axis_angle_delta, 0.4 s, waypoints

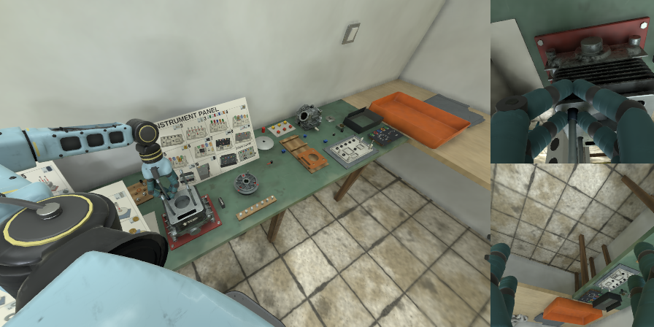R 419 -340 1137, 34 0 -94, 0 100 0, 112, tips 19 -66 131, 19 66 131, -19 66 131, -19 -66 131. L 265 439 934, -19 -23 -96, 77 -64 0, 0, tips 19 7 131, 19 -7 130, -19 -11 132, -19 12 132. Base. Head 31 49. Camera 118 41 1462, 56 34 -75, 52 -85 0

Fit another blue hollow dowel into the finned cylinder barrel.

right position: 0.0 0.0 0.0; thumb: 0.0 0.0 0.0; index: 0.0 0.0 0.0; middle: 0.0 0.0 0.0; ring: 0.0 0.0 0.0
left position: 0.0 0.1 -0.1; rotation: 0.88 -0.43 0.21 0.2; gripper: 0.6; thumb: 0.0 0.7 0.0; index: 0.0 -0.7 0.1; middle: 0.0 -0.2 0.0; ring: 0.0 0.2 -0.1
base: 0.0 0.0 0.0
